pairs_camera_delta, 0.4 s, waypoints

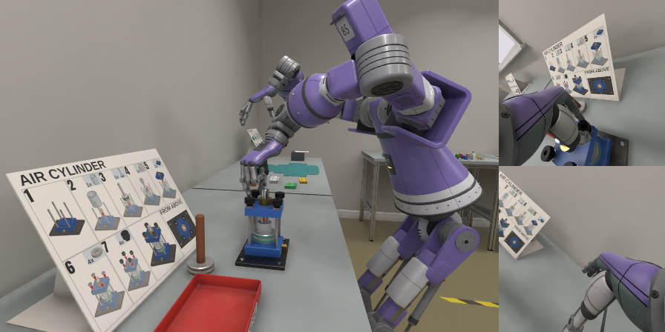R 35 -161 1093, 0 99 16, -100 -1 2, 96, tips 15 -12 123, 21 106 124, 4 106 125, -13 107 122. L 14 66 800, 0 99 15, 84 -8 53, 9, tips 15 -30 125, 15 -64 125, 6 -44 64, -10 -42 57. Base. Camera 350, 0 -99 -16

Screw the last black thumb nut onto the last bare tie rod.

R: position x=+0 y=+0 z=+0 rotation rx=+0.1 ry=+0.0 rz=+0.0 | L: position x=+1 y=+0 z=+0 rotation rx=+0.1 ry=+45.8 rz=+7.5 grip=-9 thumb thumb_x=+2 thumb_y=-11 thumb_z=-3 index index_x=+2 index_y=+10 index_z=-3 middle middle_x=+0 middle_y=+0 middle_z=-1 ring ring_x=+0 ring_y=+0 ring_z=+0 | base forward=+0 left=+0 turn_left=+0.0
